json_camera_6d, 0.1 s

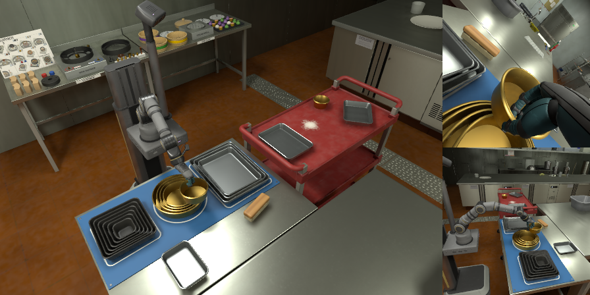R -144 168 1436, 6 77 64, 58 49 -65, 0, tips 14 28 106, 18 37 97, 4 37 95. Base. Camera 1990, -5 -75 -66
{"arm": {"position": [-0.144, 0.168, 1.436], "rotation": [0.811, -0.414, 0.414, 0.582, 0.491, -0.648], "gripper": 0.000, "thumb": [0.014, 0.028, 0.106], "index": [0.018, 0.037, 0.097], "middle": [0.004, 0.037, 0.095]}, "base": [0.000, 0.000, 0.000]}

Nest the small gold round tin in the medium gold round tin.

{"arm": {"position": [-0.144, 0.167, 1.435], "rotation": [0.811, -0.414, 0.414, 0.582, 0.491, -0.648], "gripper": 0.000, "thumb": [0.015, 0.057, 0.093], "index": [0.015, 0.025, 0.087], "middle": [0.005, 0.029, 0.089]}, "base": [-0.022, 0.000, 0.001]}
